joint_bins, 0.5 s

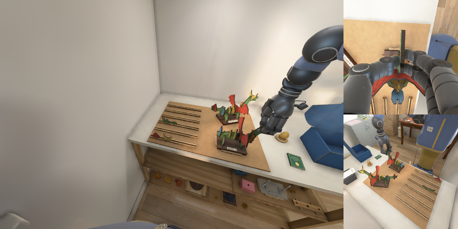R joints 138 44 -133 122 -68 28 -21, 629 -291 173, -6 2 -100, -100 0 6, 0, tips 0 -11 176, 15 11 177, -15 11 177. Torso joints 574. Base. Camera 137 19 580, 73 23 -64, 29 -96 -1

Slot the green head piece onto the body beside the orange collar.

128 128 128 128 128 128 128 0 128 118 135 128 137 133 128 136 132 128 128 128 128
